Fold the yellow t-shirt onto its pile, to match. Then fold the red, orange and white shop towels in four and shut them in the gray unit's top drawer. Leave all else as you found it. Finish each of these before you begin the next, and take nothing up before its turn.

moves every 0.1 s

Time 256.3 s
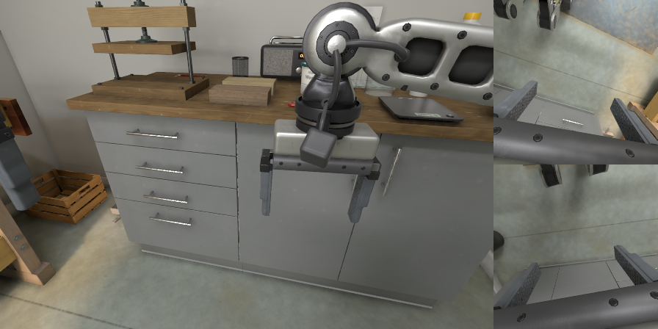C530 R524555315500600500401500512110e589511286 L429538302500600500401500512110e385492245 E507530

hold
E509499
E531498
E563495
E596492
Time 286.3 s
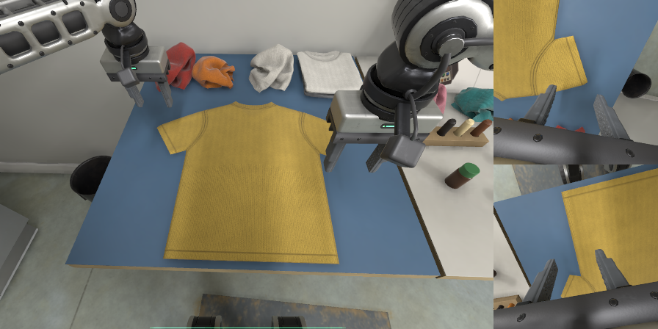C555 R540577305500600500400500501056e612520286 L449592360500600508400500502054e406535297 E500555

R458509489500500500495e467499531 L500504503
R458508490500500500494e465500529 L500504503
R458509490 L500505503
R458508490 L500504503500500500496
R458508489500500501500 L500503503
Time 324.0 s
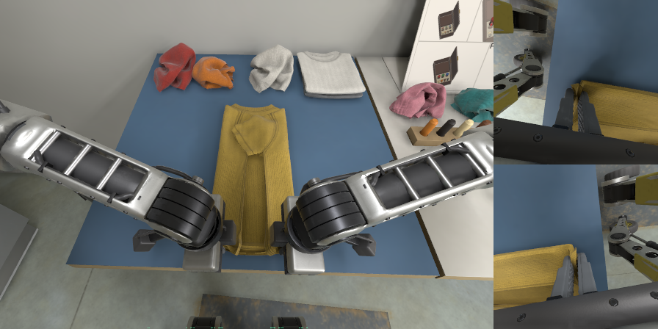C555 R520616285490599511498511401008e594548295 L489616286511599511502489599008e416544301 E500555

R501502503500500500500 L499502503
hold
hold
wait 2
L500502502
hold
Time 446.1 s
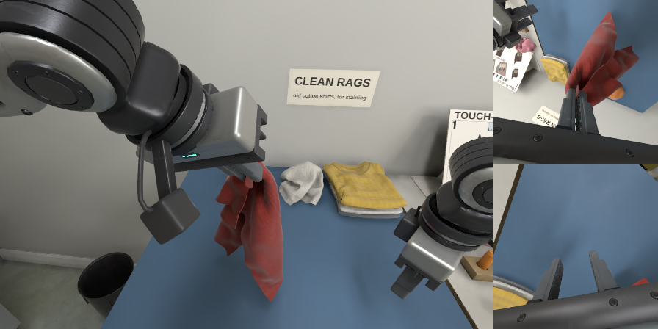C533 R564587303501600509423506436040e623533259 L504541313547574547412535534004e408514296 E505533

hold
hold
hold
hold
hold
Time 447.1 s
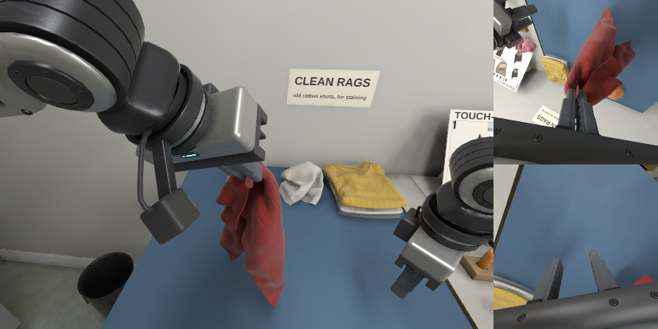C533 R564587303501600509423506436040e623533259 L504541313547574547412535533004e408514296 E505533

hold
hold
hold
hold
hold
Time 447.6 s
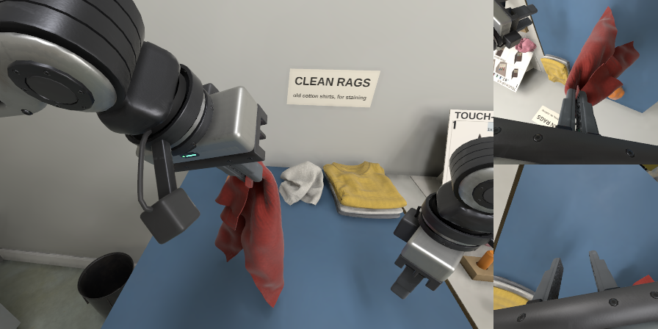C533 R564587303501600509423506436040e623533259 L504541313547574547412535533004e408514296 E505533

hold
hold
hold
hold
hold
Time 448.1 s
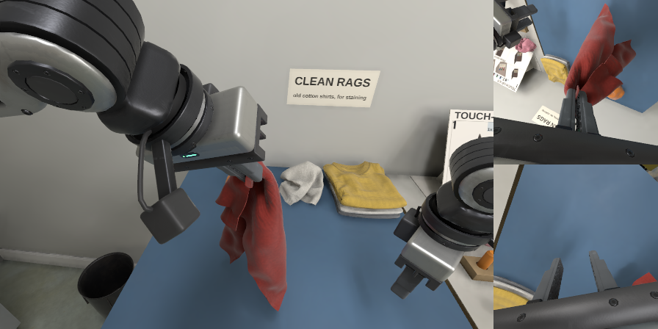C533 R564587303501600509423506436040e623533259 L504541313547574547412535534004e408514296 E505533

hold
hold
hold
hold
hold
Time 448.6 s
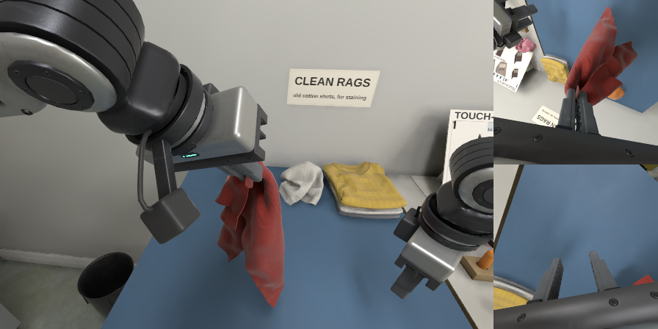C533 R564587303501600509423506436040e623533259 L504541313547574547412535534004e408514296 E505533

hold
hold
hold
hold
hold
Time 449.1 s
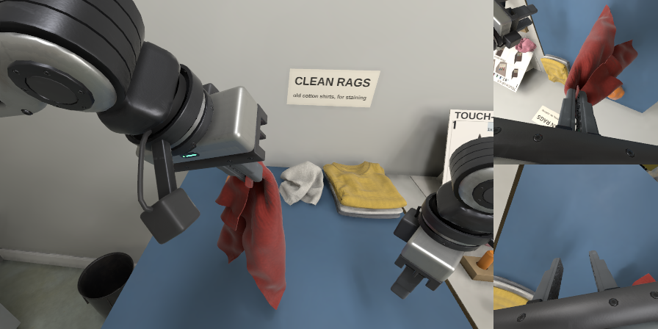C533 R564587303501600509423506436040e623533259 L504541313547574547412535534004e408514296 E505533

hold
hold
hold
hold
hold
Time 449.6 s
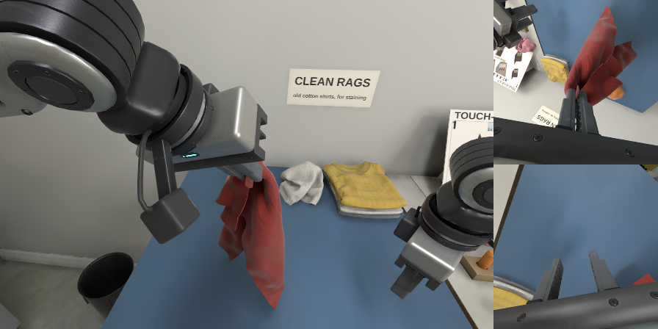C533 R564587303501600509423506436040e623533259 L504541313547574547412535534004e408514296 E505533

hold
hold
hold
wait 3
L502505494499494500500
L504511488497488501500
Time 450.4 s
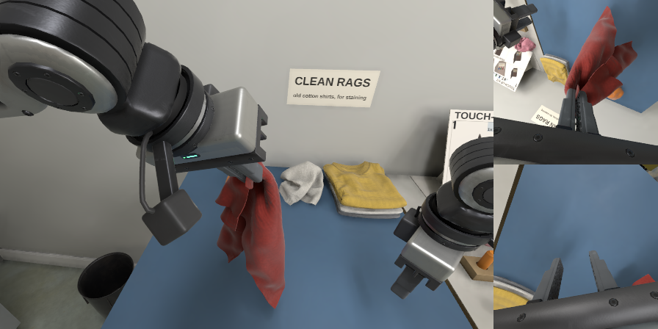C533 R564587303501600509423506436040e624533259 L505542312546575548411535531004e409514297 E505533

L505513485496484501500
L504513485496484501500
L504513485496484501500
L504513485495485501500
L504514484495485501500
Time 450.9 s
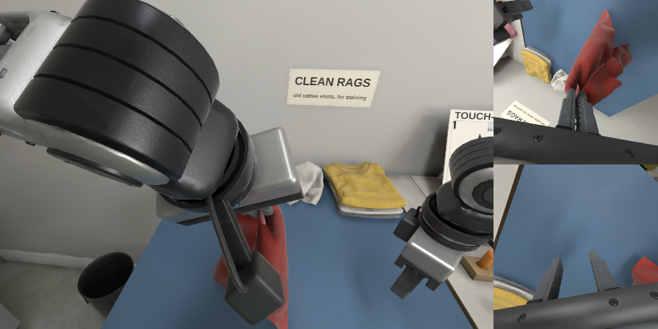C533 R564587303501600509423506436040e623533259 L507549304530579553406534502004e424509302 E505533

L504514486495485501500
L503515497495487500500e519498504
L502517509495489500500
L501517515495491499500
L502517516495492499500
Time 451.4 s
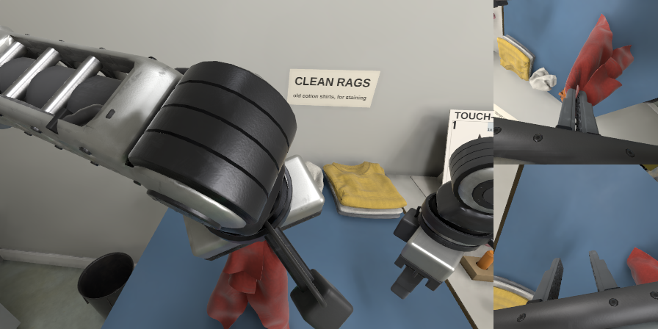C533 R564587303501600509423506436040e623533259 L508558304518584551408533477004e433510305 E505533

L502518516495492499500
L502518516495492499500
L502518519495494500500
L502518521494497501500
L502519523494499501500
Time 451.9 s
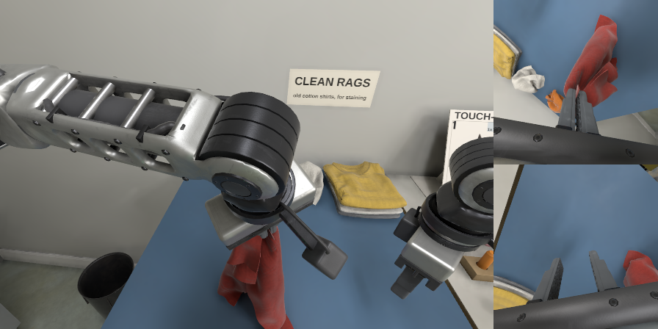C533 R564587303501600509423506436040e623533259 L509568314512589544412530464004e433517307 E505533

L502519523494499500500
L502519523494499500500
L502520523494499500500
L503522525495499501500e503511502
L503525526495499501500e505510502
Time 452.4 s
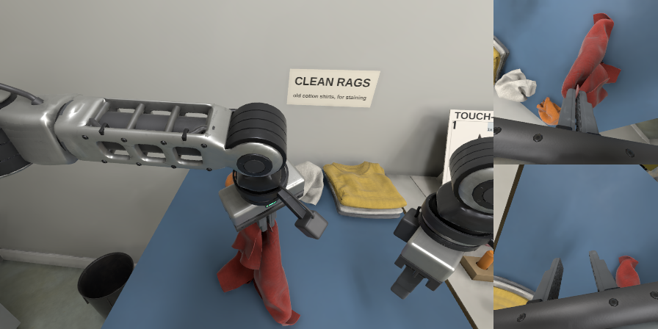C533 R564587303501600509423506436040e623533259 L511578326510594534412524459004e433524308 E505533

L503526526496499501500e506512502
L502526526496499501500
L503525526497499501500
L503526525497500501500
L502526525496500501500
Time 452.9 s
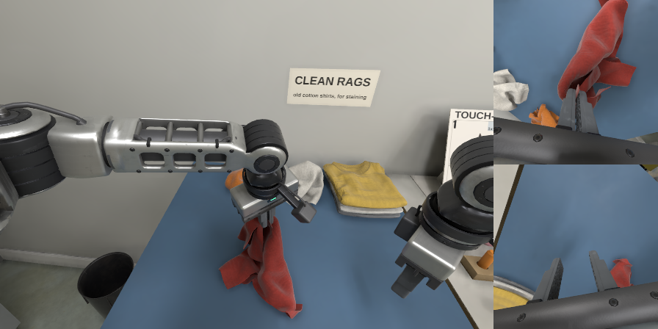C533 R564586303501600509423506436040e623533259 L512592340508596527412519457004e438532309 E505533

L503525526497499501500
L503523524
L502522521503500500500
L501520520504500500500
L502520521504500501500
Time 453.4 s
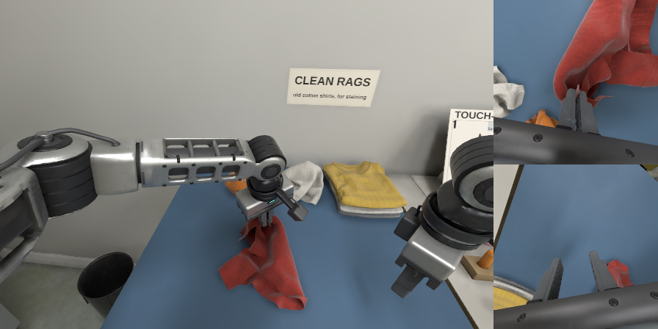C533 R564586303501600509423506436040e623533259 L513604353507596526412518456004e445539309 E505533

L503520520504500501500
L502520520504500501500
L502520520504500500500e515510498
L502519519504501500500e515507498
L501512512e509505498
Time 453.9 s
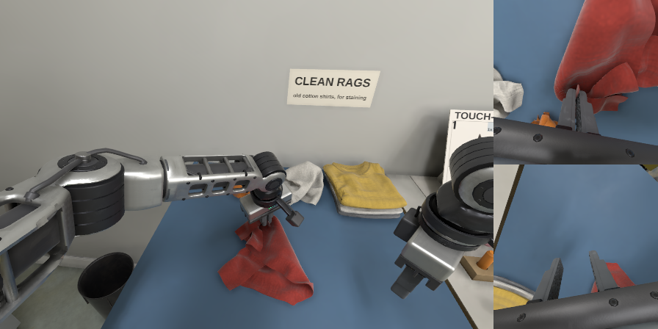C533 R564587303501600509423506436040e623533259 L515616363506594533412520458004e453545308 E505533

hold
hold
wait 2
E499501
E496516
E490542
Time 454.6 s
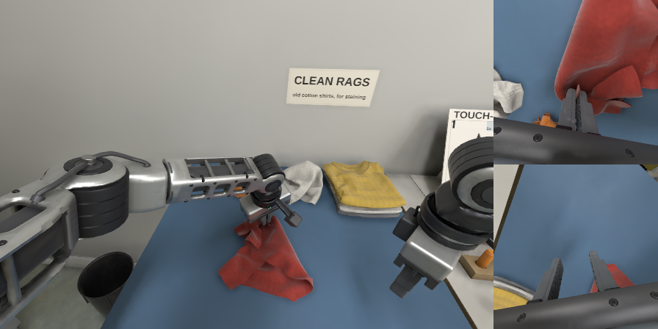C533 R564587304501600509424506436040e623533259 L514616364506594533412520458004e453546308 E505534

E484569
E481581
E484571
hold
hold
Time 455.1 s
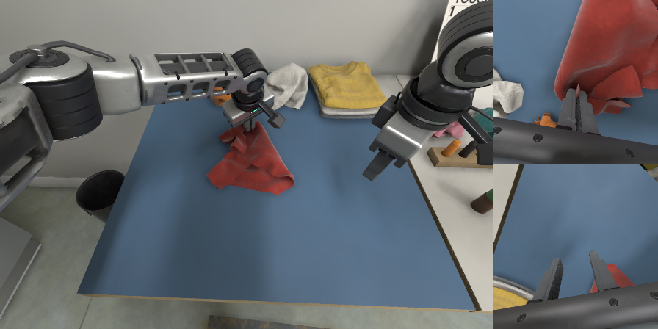C553 R557580314500600509429506430040e620526274 L503609370503594534415520451004e447539308 E500554

hold
hold
hold
hold
hold
R483507502499504501513
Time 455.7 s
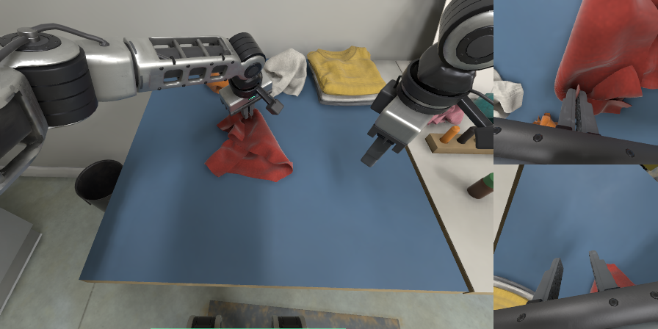C555 R556579314500600509429506430045e620525275 L502609370503594534416520450004e446538309 E500555

R467513503497508502525
R459516504497509503500
R460516504497509503513
R461516504497509503500
R460516504497509503512
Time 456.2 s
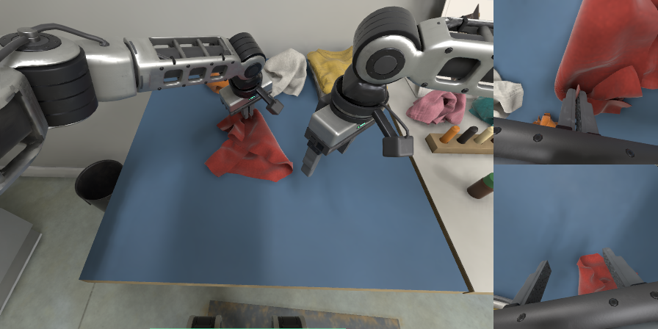C555 R535588317496600503418499443089e607530290 L502609370503594534416520450004e446538309 E500555

R459516504497509503500
R462515504497509503500e472510519
R477509502e483504511
R492503501500502501500
hold
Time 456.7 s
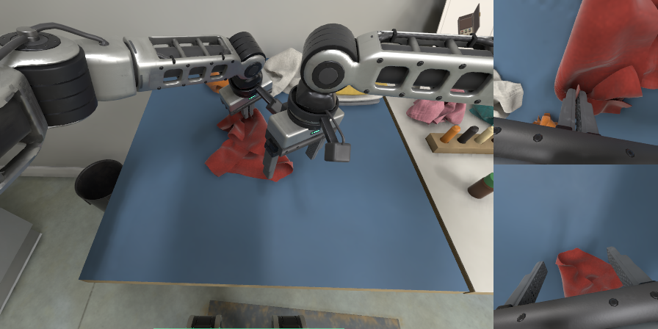C555 R522593318493600500413494452090e595534298 L502609370503594534416520450004e446538309 E500555

hold
R500503501500493500494
R499506502501486499489
R498507503501484499500
R498507503501484499494
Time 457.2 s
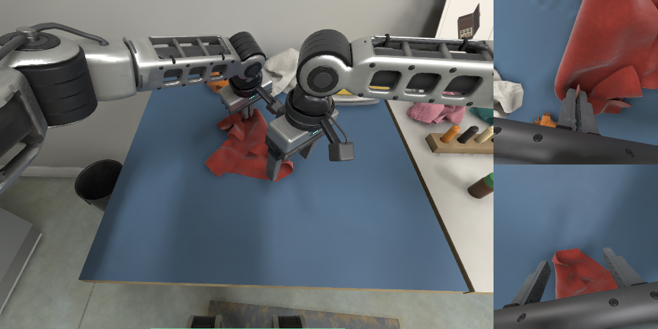C555 R522595319494600500423496436073e595535299 L502609370503594534416520450004e446538309 E500555

R498507503502484499500
R498508503502484499495
R498508504501484499500
R498507503501484499494
R498507503501484499500
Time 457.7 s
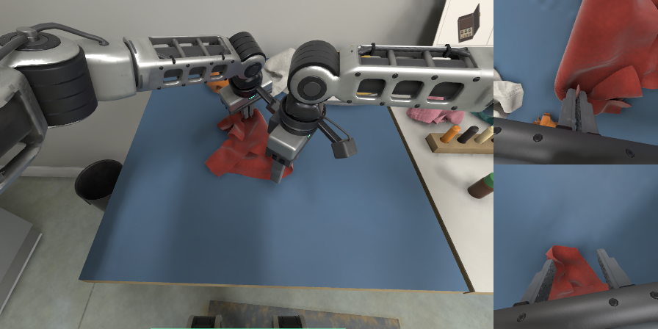C555 R521599320496600501445499416062e592536300 L502609370503594534416520450004e446538309 E500555

R498507503501484499494
R498508503502484499500
R498508503502484499495e495497503
R498507503501484498500e495498503
R498507504501484498494e494500503
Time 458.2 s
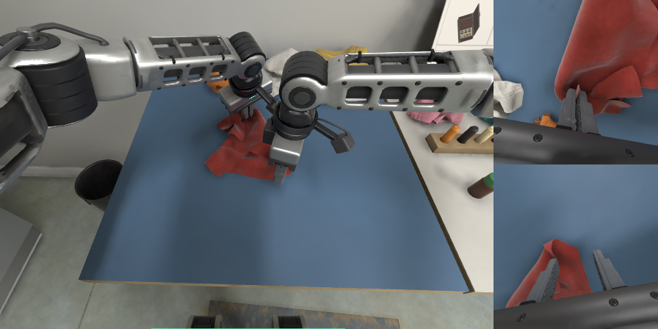C555 R520603322498600502473502404045e590536301 L502609370503594534416520450004e446538309 E500555

R498507503501484499500
R498507504501484499495
R498507503502484499500
R498508503502484499494
R498508503501484499500
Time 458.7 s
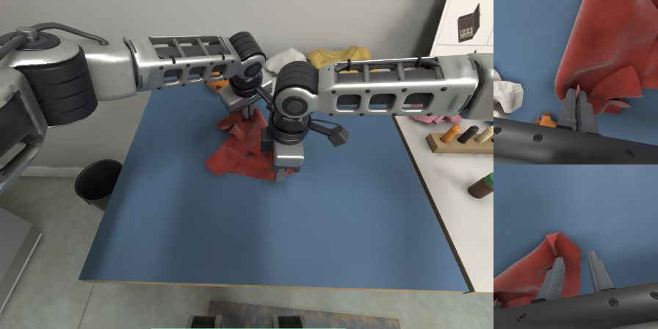C555 R519607324499600505502505400034e587537302 L502609370503594534416520450004e446538309 E500555

R498509503501485499500
R499515502501491499500
R499520501500497500500
R500517500
R500510500500500500497
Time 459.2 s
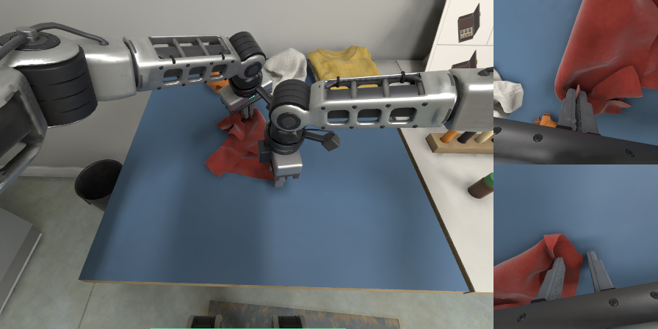C555 R518615325499600505514505401033e586541302 L502609370503594534416520450004e446538309 E500555

R500505500500500500497
R500504500
R500503500
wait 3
R500502501
R500502502500500500495
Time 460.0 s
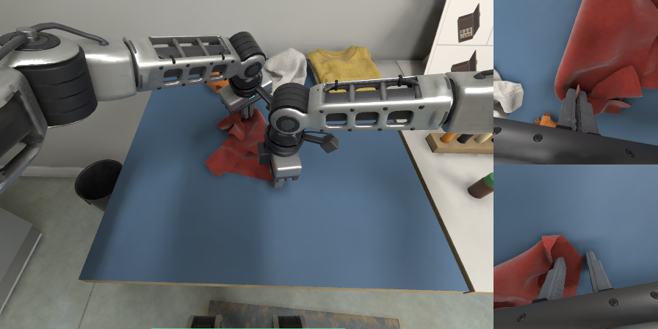C555 R518616325499600505514505401031e585541302 L502609370503594534416520450004e446538309 E500555

R500502503
R500502504501500500493
R500502505
R499502504501500500492
R499502505
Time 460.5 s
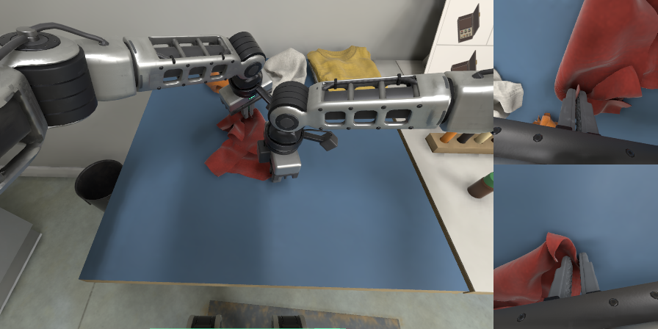C555 R518616326499600505514505401012e585541302 L502609370503594534416520450004e446538309 E500555

R500502503500500500496
R500502503
R500502502
hold
hold
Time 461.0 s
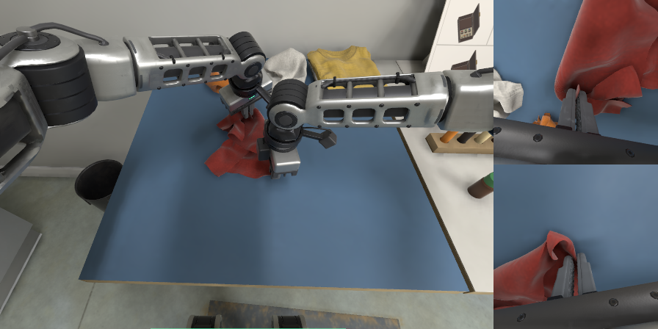C555 R518616328499600505514506401007e584541303 L502609370503594534416520450004e446538309 E500555

R500502500500501500495
hold
R500502500
hold
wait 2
L500500500500500500514
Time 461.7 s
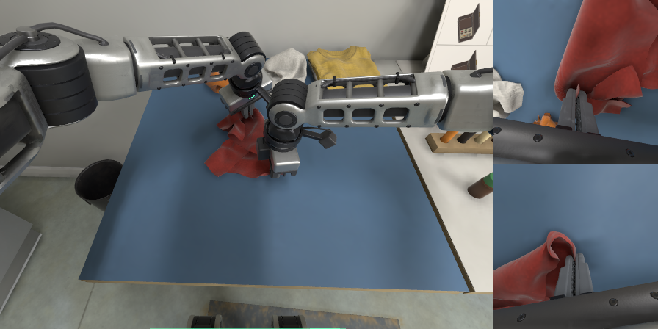C555 R518616328499600506513506401002e584541303 L502609370503594534416520450005e446538309 E500555

L500499501500500500531
L500498501
R500501500 L499497500
R501495501 L494490497501505499500
R502489502500502500500 L488482494502510497504
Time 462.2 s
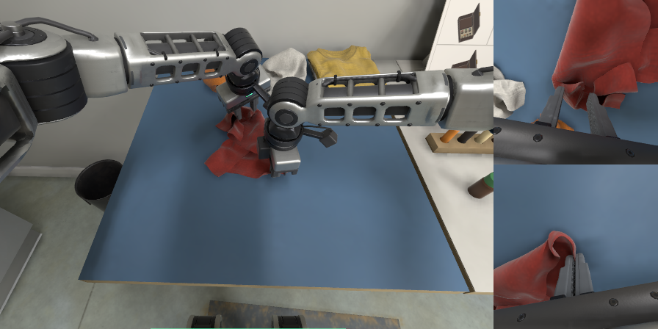C555 R518614328499600505513506401002e584541302 L500605370505594535413522455039e443537309 E500555

R501484502500503500500 L484477493502513496500
R501484502500503499500e501489502 L484478492502513496500
R502484503500503499500e501488502 L484478493502513496500
R502484503500503500500 L485479493502513496500
R502481503500502501500 L485483492502515496500
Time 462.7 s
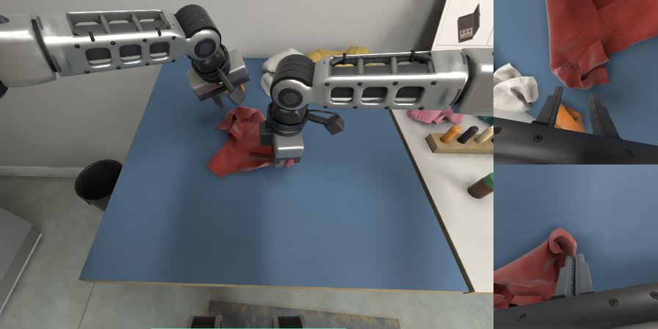C555 R519606329500600506507506400002e586536303 L492594366521591535407530478039e424532306 E500555

R502478504500501502500 L486488492503516497504
R501477505501501503500 L486489492504516497500
R501477504501501503500 L486490492504516497500e474495488
R502477504501501503500 L485490492504516498500
R501477504501501502500 L486490492505516498500
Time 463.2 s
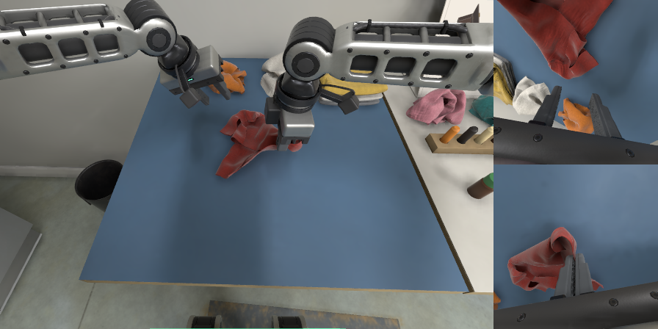C555 R520594331495600507505507400002e589531302 L485588361536587534407535509043e409530300 E500555

R501477505502501502500 L486491491504517497500
R501477505501501503500 L486490491504517497503
R502477505501501503500 L486489492504516498500
R502476505501502503500 L486490491504516498500
R501477504501502503500 L485490491504517497500
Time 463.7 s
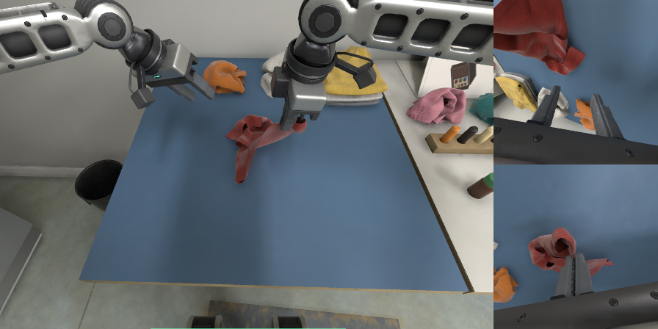C555 R521581334490599510502510401002e592527301 L477583357549583527416537539046e399531293 E500555

R501477504501501502500 L485490491504517497500
R501477504502501502500e504487498 L486490491504516498500e492502493
R502477505502501503500 L486490491505516498503e488501488
R502477505501501503500 L485490490505517497500e489500489
R501476505501501503500 L485490490504517497504
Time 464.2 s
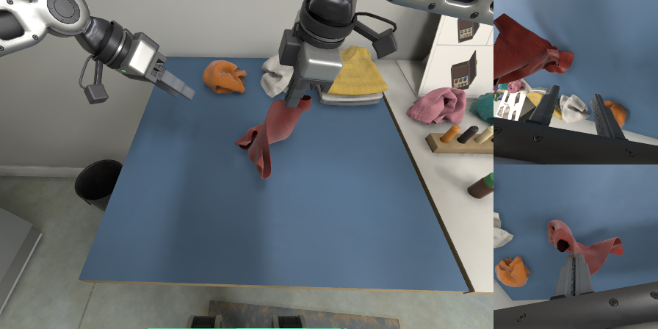C555 R521568336485598513500513401002e595521300 L469577352560578517434537565050e392531286 E500555

R501476505501501503500 L485489491504517497500
R502476504501501503500 L486490490505516497500
R502472502502500503500 L490490490507514496500
R501466501503500503500 L495491491509513495500
R502463500503500503500 L498491491510512494500
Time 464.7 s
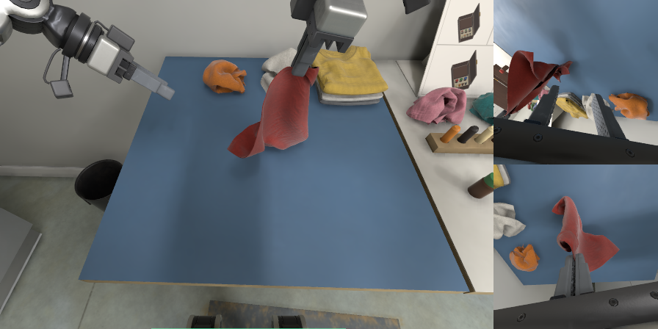C555 R522553338480597516498516401002e596516298 L464571347569572509456531584050e388533281 E500555

R502463500503499504500e504484495 L499491491511512493500
R502463500503499504500e505484494 L498490491511512493500
R502463500503499504500 L498490490510512494500
R502463500502499504500 L498490490510512494500
R502463500502499504500 L498491490510512493500
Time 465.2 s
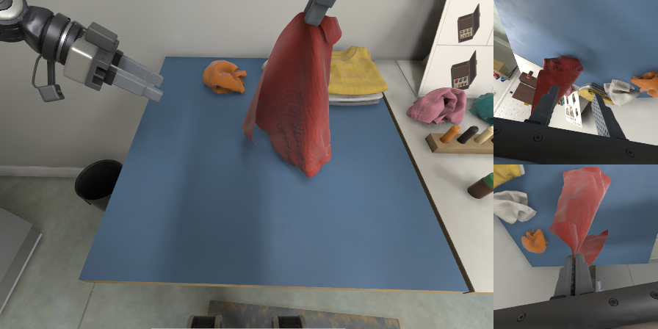C555 R523533338473594520499521402002e598508296 L463566341579561506479517596050e384535276 E500555

R502463500503500504500 L498491490510512493500
R502464500503500503500 L498491491511512493500
R502464500503499504500 L498490490511511493500
R501466500503499504500e498485496 L498491491510511493500
R501478500 L498494494506507496500
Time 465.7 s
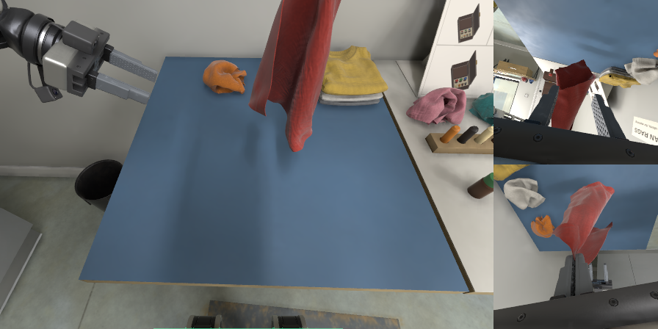C555 R524514338466591525498526403002e598502294 L462561336586550499501500600050e383537272 E500555

L499498498
R500500501
hold
hold
E499498
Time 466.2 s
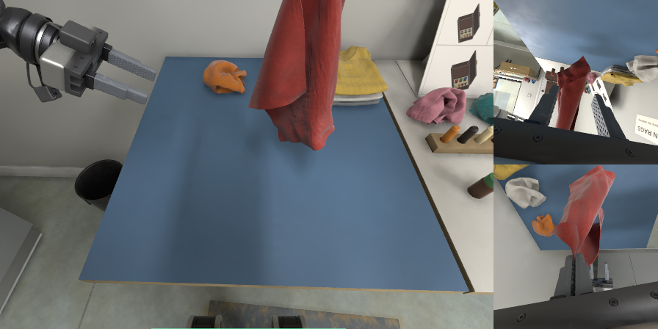C555 R524514338466591525498526403002e597500294 L462561336587550499501500600050e382537272 E500555

E495482
E489455
E483430
E481424
E485441
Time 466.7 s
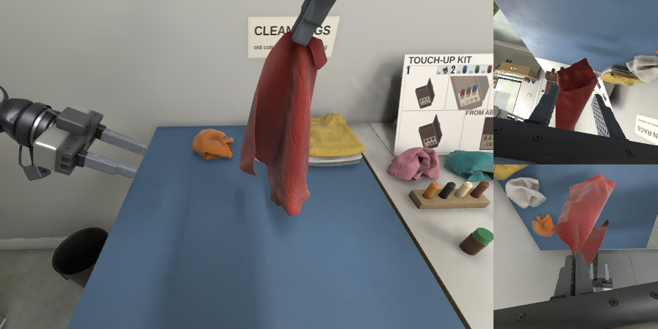C539 R517519335465591523505526403002e593506295 L455567329586550505495500600050e380543260 E496540

hold
hold
hold
hold
hold
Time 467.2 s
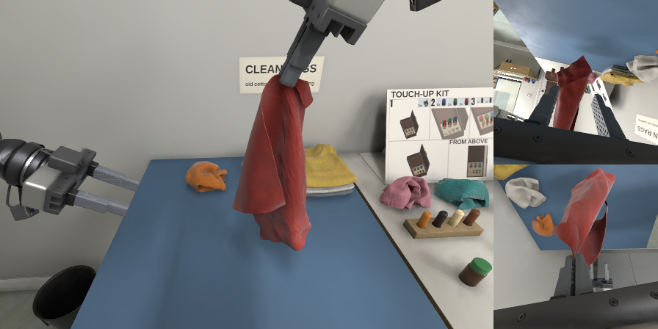C535 R515521334464591522507526404002e592507296 L453568327586550506493500600050e379544256 E495535

hold
hold
hold
hold
hold
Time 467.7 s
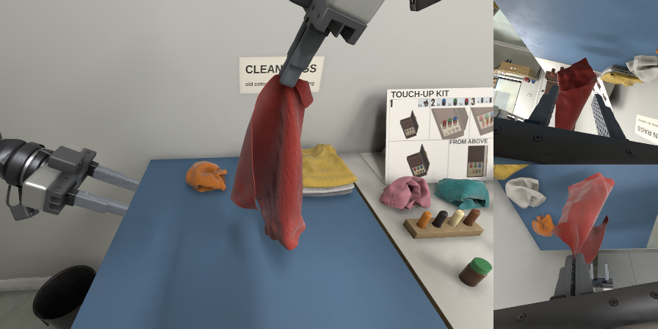C535 R515521334464591522507526404002e592507296 L453568327586550506493500600050e379544256 E495535

hold
hold
hold
hold
hold
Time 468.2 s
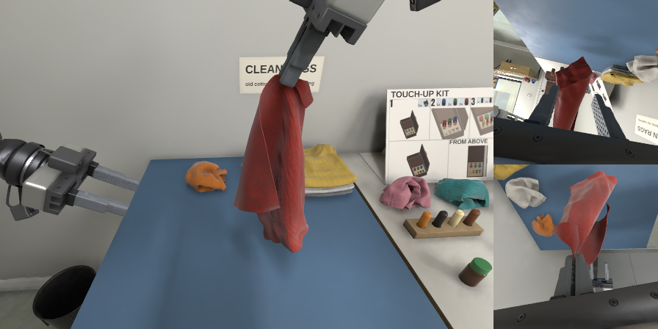C535 R515521334464591522507526404002e592507296 L453568327586550506493500600050e379544256 E495535

hold
hold
hold
hold
hold
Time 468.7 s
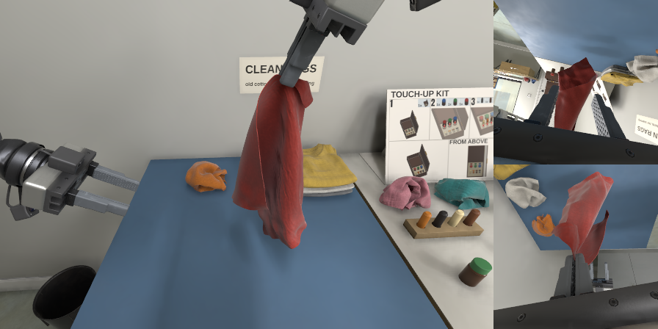C535 R515521334464591522507526404002e592507296 L453568327586550506493500600050e379544256 E495535

hold
hold
hold
hold
hold
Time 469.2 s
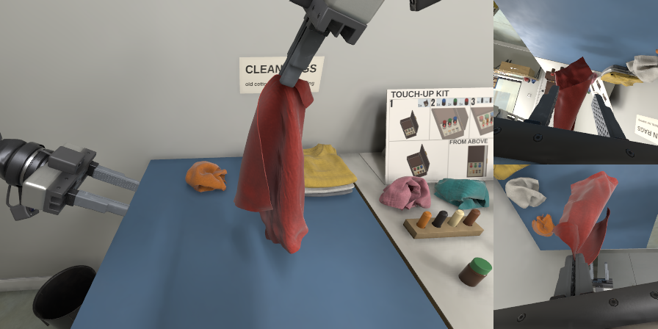C535 R515521334464591522507526404002e592507296 L453568327586550506493500600050e379544256 E495535

hold
hold
hold
hold
hold
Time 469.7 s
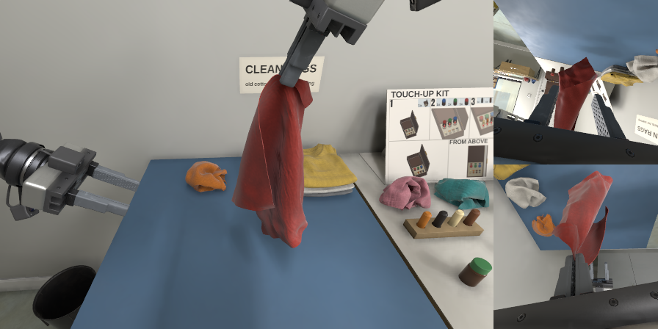C535 R515521334464591522507526404002e592507296 L453568327586550506493500600050e379544256 E495535

hold
hold
hold
hold
hold
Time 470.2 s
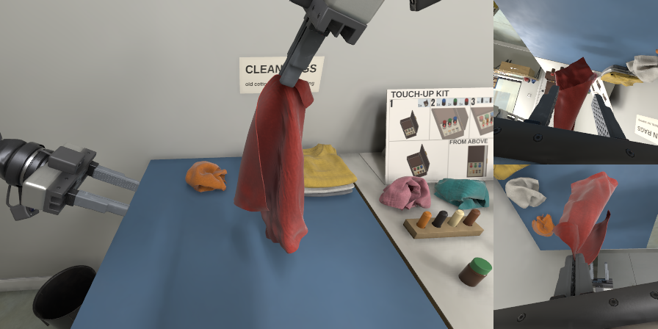C535 R515521334464591522507526404002e592507296 L453568327586550506493500600050e379544256 E495535

hold
hold
hold
hold
hold
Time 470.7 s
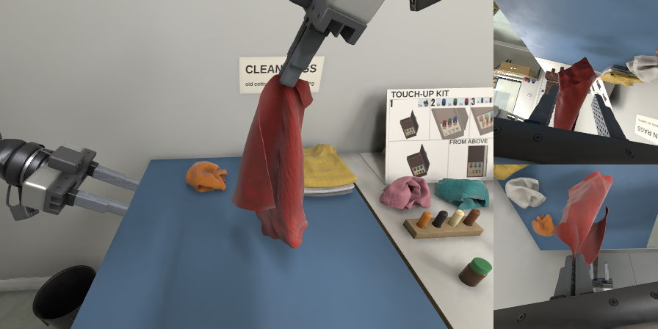C535 R515521334464591522507526404002e592507296 L453568327586550506493500600050e379544256 E495535

hold
hold
hold
hold
hold
